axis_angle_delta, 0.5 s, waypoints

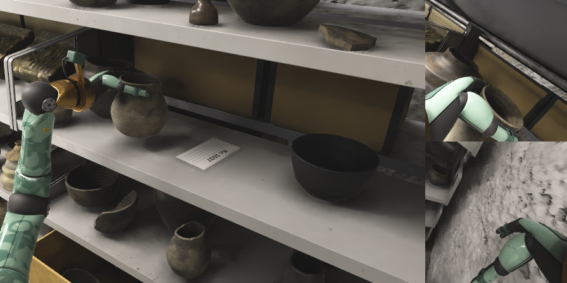R 500 -183 1248, 0 0 -100, 100 0 0, 81, tips 13 -10 103, 18 89 104, 3 90 105. L 304 536 1430, 99 6 -16, 6 -100 0, 79, tips 11 6 104, 17 -87 104, 4 -86 105. Camera 280 -193 1661, 21 87 -44, 98 -21 5

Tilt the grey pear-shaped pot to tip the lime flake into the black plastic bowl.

right position: 0.1 -0.2 -0.1; rotation: 0.95 -0.29 -0.15 0.1
left position: 7.7 -5.8 2.6; rotation: 0.63 0.09 -0.77 14.7; gripper: 6.5; thumb: 0.4 -3.3 0.1; index: 0.0 2.1 0.3; middle: 0.0 1.5 0.0
